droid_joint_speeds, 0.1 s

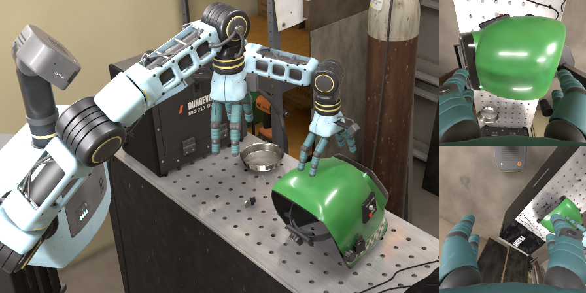R joints 143 -8 -116 43 148 -109 -41, 442 30 521, 0 0 -100, 0 100 0, 112, tips 19 -66 131, 19 66 131, -19 66 131, -19 -66 131. L joints -59 146 41 57 128 -81 63, 593 350 272, 0 0 -100, -58 -81 0, 112, tips 19 74 126, 19 -74 126, -19 -74 126, -19 74 126. Torso joints 849. Camera 737 -1091 1181, -24 83 -51, 97 24 -7

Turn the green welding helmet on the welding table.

[0.00, 0.00, 0.00, 0.00, 0.00, 0.00, 0.00, 0.00, 0.000, 0.000, 0.000, 0.000, 0.000, 0.000, 0.000, 0.000, 0.000, 0.000, 0.000, 0.000, -0.05, -0.02, -0.01, 0.07, -0.02, 0.10, 0.03, 0.00, 0.000, 0.000, 0.000, 0.000, 0.000, 0.000, 0.000, 0.000, 0.000, 0.000, 0.000, 0.000, 0.000]
